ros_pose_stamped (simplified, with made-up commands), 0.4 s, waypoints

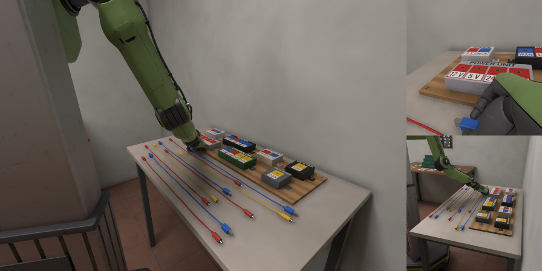R 469 -390 812, 55 34 -77, 52 -85 0, 9, tips 17 30 124, 16 63 124, 6 44 74, -10 40 65. Base. Camera -494 -307 1258, 92 -14 -36, -16 -99 -2
pose: {position: {x: 0.4688, y: -0.3897, z: 0.8125}, orientation: {x: -0.904, y: -0.256, z: -0.329, w: 0.093}}
gripper: {position: 0.0085}
thumb: {thumb_x: 0.0172, thumb_y: 0.0298, thumb_z: 0.1237}
index: {index_x: 0.0161, index_y: 0.0630, index_z: 0.1244}
middle: {middle_x: 0.0063, middle_y: 0.0437, middle_z: 0.0738}
ring: {ring_x: -0.0102, ring_y: 0.0399, ring_z: 0.0653}
base: {forward: 0.0000, left: 0.0000, turn_left: 0.000}

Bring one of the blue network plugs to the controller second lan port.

pose: {position: {x: 0.4688, y: -0.3913, z: 0.8080}, orientation: {x: -0.906, y: -0.255, z: -0.326, w: 0.092}}
gripper: {position: 0.0175}
thumb: {thumb_x: 0.0139, thumb_y: 0.0283, thumb_z: 0.1248}
index: {index_x: 0.0147, index_y: 0.0686, index_z: 0.1256}
middle: {middle_x: 0.0063, middle_y: 0.0436, middle_z: 0.0741}
ring: {ring_x: -0.0102, ring_y: 0.0399, ring_z: 0.0656}
base: {forward: -0.0001, left: 0.0000, turn_left: 0.000}
